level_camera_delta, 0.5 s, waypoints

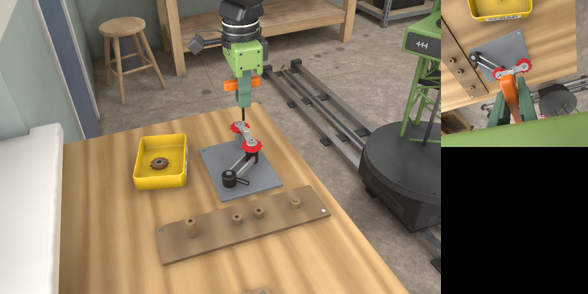R 19 390 646, 0 100 0, -21 0 98, 14. Camera 517, -4 60 80, 100 7 0

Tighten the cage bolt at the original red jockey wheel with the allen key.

R504500488500407500486
